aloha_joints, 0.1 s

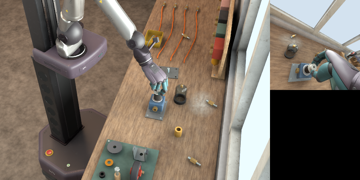R joints -8 16 -7 117 -17 11 23, 528 13 129, 0 -1 -100, 99 -10 0, 18, tips 14 32 123, 24 64 125, 6 66 126, -10 41 57, -22 41 51. Torso joints 683. Base. Camera 1037 -911 1179, -39 58 -71, 82 57 1
[-0.133, 0.277, -0.116, 2.042, -0.300, 0.189, 0.407, 0.19, 0.014, 0.032, 0.123, 0.024, 0.064, 0.125, 0.006, 0.066, 0.126, -0.010, 0.041, 0.057, -0.022, 0.041, 0.051, 0.683, 0.000, 0.000, 0.000]

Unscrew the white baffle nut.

[0.333, 0.297, 0.339, 2.031, -0.047, 0.189, -0.106, 0.03, 0.019, 0.058, 0.113, 0.021, 0.049, 0.120, 0.006, 0.049, 0.118, -0.010, 0.043, 0.056, -0.021, 0.042, 0.051, 0.683, 0.000, 0.000, 0.000]
